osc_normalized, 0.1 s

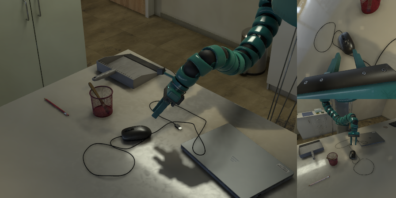R 631 397 99, 62 16 -77, -3 -97 -23, 38. Camera 612 1839 1136, 3 -83 -56, -100 -2 -1

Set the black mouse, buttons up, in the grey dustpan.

[0.010, 0.006, 0.008, -0.093, -0.061, 0.085, 0.30]
